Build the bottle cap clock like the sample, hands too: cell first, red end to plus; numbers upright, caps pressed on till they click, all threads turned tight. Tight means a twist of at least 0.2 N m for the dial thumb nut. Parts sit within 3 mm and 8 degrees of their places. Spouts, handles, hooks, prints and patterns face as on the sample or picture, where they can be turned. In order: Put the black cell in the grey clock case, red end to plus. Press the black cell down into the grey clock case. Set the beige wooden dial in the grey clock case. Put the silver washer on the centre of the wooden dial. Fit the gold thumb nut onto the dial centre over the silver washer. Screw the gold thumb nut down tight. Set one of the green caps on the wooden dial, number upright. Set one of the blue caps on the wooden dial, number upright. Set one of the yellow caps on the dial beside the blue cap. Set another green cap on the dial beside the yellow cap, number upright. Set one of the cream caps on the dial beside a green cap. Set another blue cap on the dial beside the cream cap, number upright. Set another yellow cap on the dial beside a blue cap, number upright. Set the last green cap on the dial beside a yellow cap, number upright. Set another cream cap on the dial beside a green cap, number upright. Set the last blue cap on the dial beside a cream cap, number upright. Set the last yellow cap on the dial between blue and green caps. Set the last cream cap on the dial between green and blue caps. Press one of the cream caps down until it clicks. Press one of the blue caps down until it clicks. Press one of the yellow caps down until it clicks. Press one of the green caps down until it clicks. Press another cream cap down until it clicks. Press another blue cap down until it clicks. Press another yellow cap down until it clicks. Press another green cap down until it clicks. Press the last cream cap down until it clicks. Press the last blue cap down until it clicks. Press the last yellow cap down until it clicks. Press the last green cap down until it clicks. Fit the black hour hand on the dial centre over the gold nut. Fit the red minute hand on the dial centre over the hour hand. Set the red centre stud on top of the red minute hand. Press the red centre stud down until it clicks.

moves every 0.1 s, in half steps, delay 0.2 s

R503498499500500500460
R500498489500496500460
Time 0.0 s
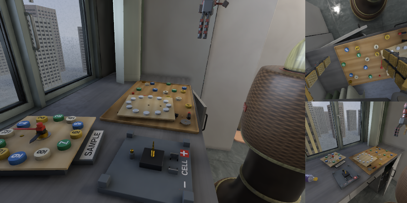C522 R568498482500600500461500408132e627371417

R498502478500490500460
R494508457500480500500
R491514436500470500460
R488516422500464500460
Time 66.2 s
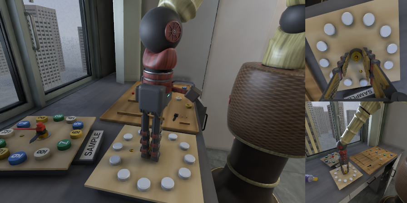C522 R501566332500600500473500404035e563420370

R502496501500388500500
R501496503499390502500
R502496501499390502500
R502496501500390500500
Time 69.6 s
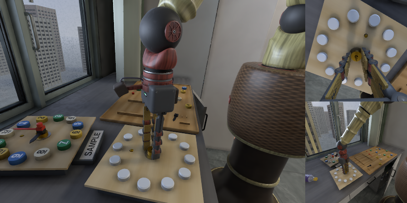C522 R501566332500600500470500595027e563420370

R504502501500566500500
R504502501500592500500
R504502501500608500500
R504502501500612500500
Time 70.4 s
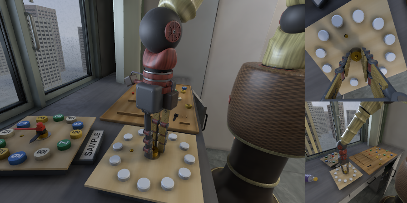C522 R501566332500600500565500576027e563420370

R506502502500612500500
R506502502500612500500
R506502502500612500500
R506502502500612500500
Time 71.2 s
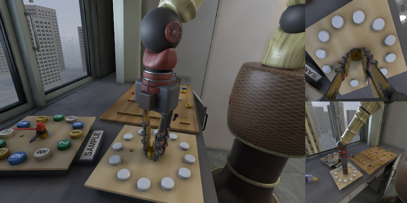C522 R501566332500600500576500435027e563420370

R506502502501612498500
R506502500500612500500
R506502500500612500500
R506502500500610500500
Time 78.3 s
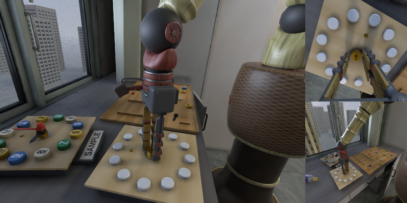C522 R501567332500600500470500595035e563420371

hold
hold
hold
hold
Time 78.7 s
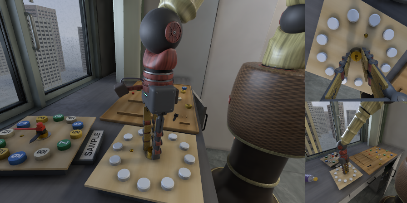C522 R501567332500600500470500595028e563420371

hold
hold
hold
R504498501500516500500
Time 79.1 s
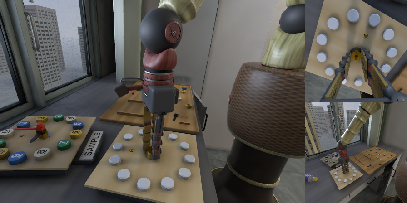C522 R501567332500600500470500595027e563420371

R506500502500536500500
R506502502500568500500
R506502502500596500500
R505502504500612500500
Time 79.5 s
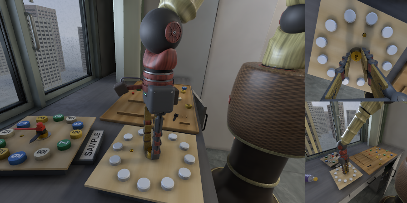C522 R501567332500600500481500598027e563420371

R505502504500614500500
R505502504500616500500
R505502504500616500500
R507502505501616498500
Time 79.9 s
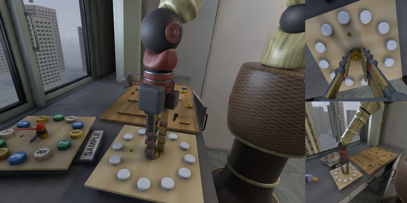C522 R501567332500600499551501586027e563420371

R507502505501616498500
R507502505501616498500
R507502505501616498500
R509502506501614498500
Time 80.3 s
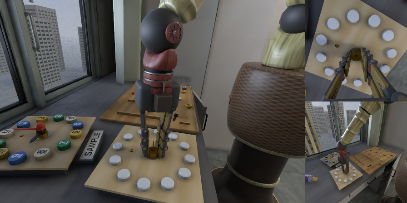C522 R501567332499600500598501521027e563420370

R509502506501614498500
R509502504501616498500
R509502504501616498500
R509502504501616498500
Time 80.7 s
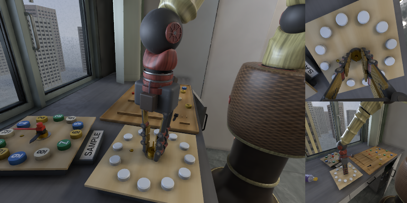C522 R501567332499600500583501444027e563420370

R509502504500616500500
R509502504500616500500
R510502502500616500500
R510502502498616499500
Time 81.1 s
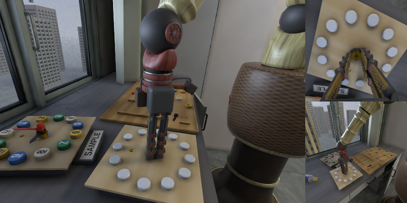C522 R501567332499600500516500401027e563420370

R508502501498614499500
R508502501500614500500
R508502501500612500500
R508502501498592499500
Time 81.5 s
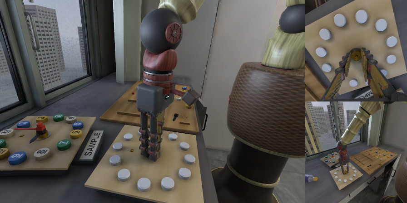C522 R501567332500600500439500421027e563420370

R506502500498566499500
R506498500500536500500
R506496500500514500510
R506496500500502500509
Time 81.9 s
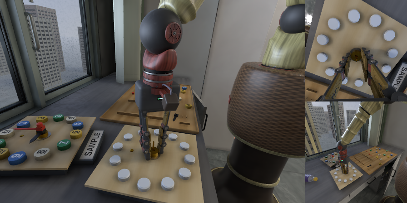C522 R501567332500600500404500474027e563420370

hold
hold
hold
hold
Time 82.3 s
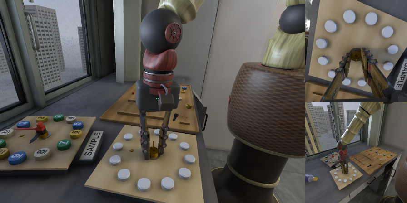C522 R501567332500600500402500479028e563420370

hold
hold
hold
R502496501
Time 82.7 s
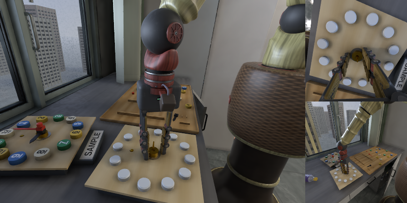C522 R502567332500600500402500479036e564420370

R502496501500498500500
R500496500500486500500
R499496502500470500500
R501496503500440500500
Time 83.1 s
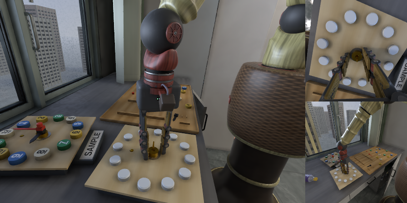C522 R502567332500600500402500479036e563420370

R504496501498412499500
R504496501498398499500
R502496501500394500500
R502496501499394502500
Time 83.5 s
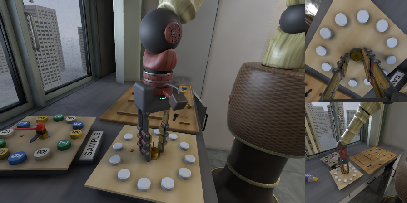C522 R501567332501600500418501443036e563420370

R502496501500394500500
R503496503500396500500
R501496503500400500500
R502496501500418500500
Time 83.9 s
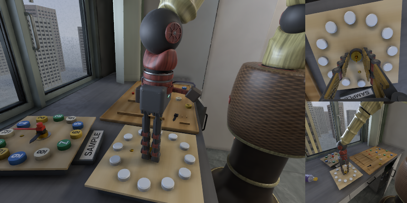C522 R501567332500600500479500402036e563420370

R502496501500440500500
R502496501500468500500
R504496501500488500500
hold
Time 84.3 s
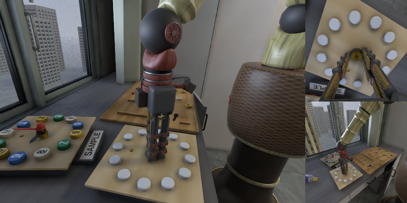C522 R501567332500600501537500407036e563420370

R504496501499500502464
Re487506495
R502496501
hold
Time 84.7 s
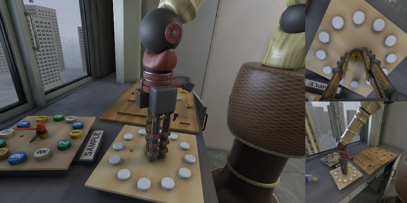C522 R501567332500600500542500409036e563420370

hold
hold
hold
hold
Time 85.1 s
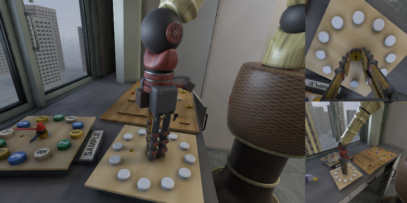C522 R501567332500600500542500409027e563420370

hold
hold
hold
hold
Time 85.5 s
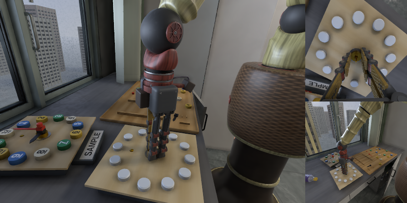C522 R501567332500600500542500409027e563420370

R503502503500514500500
R506508502500534500500
R507508503500564500500
R507508503500588500500
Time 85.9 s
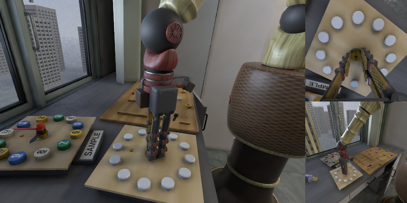C522 R501567332500600500539500408027e563420370

R507508503500602500500
R507508503500602500500
R507508503500586500500
R507508505500562500500
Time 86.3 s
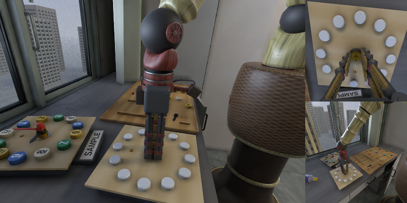C522 R501567332500600500485500401027e563420370

R507508505500536500500
hold
hold
hold
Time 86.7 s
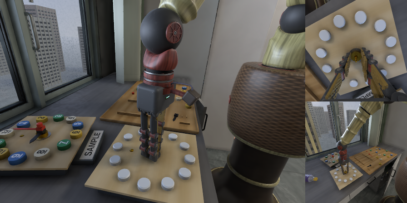C522 R501567332500600500445500417027e563420370

R506502502
R504498501501506498510
R504496501501506498509
hold
R504496501500504500500
